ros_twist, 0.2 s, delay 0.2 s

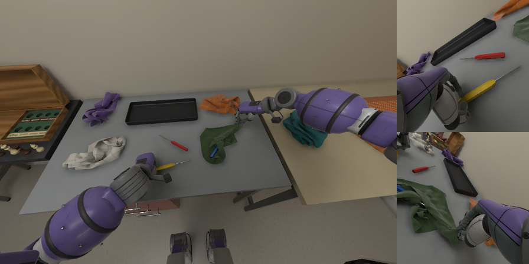R 531 -245 848, 4 6 -100, 61 79 7, 0, tips 17 46 121, 23 56 126, 6 51 123, -10 43 56. L 340 155 811, 0 0 -100, -98 -21 0, 3, tips 18 -33 107, 19 -58 109, 6 -44 63, -10 -42 56. Base. Head -5 55. Camera 142 -6 1342, 57 -5 -82, -9 -100 0

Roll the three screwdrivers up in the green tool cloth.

right_twist: {linear: {x: 0.000, y: 0.000, z: 0.000}, angular: {x: 0.00, y: 0.00, z: 0.00}}
right_gripper: {position: 0.000}
right_thumb: {thumb_x: 0.000, thumb_y: 0.000, thumb_z: 0.000}
right_index: {index_x: 0.000, index_y: 0.000, index_z: 0.000}
right_middle: {middle_x: 0.000, middle_y: 0.000, middle_z: 0.000}
right_ring: {ring_x: 0.000, ring_y: 0.000, ring_z: 0.000}
left_twist: {linear: {x: 0.019, y: 0.120, z: -0.011}, angular: {x: 0.01, y: 0.00, z: -0.17}}
left_gripper: {position: 0.000}
left_thumb: {thumb_x: 0.000, thumb_y: 0.000, thumb_z: 0.000}
left_index: {index_x: 0.000, index_y: 0.000, index_z: 0.000}
left_middle: {middle_x: 0.000, middle_y: 0.000, middle_z: 0.000}
left_ring: {ring_x: 0.000, ring_y: 0.000, ring_z: 0.000}
cmd_vel: {linear: {x: 0.000, y: 0.000}, angular: {z: 0.00}}
head: {pan: 0.00, tilt: 0.00}
